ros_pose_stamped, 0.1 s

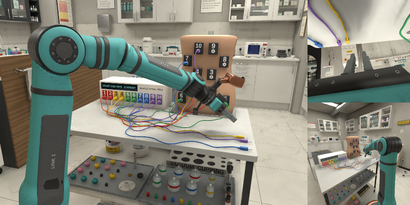R 366 -689 78, -13 -77 -63, 99 -15 -2, 21. Camera -531 -265 411, 96 -10 -27, -10 -100 0
pose: {position: {x: 0.3657, y: -0.6894, z: 0.0785}, orientation: {x: 0.682, y: 0.590, z: -0.335, w: 0.274}}
gripper: {position: 0.0209}

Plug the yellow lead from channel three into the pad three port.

pose: {position: {x: 0.3441, y: -0.6922, z: 0.0639}, orientation: {x: 0.733, y: 0.526, z: -0.351, w: 0.248}}
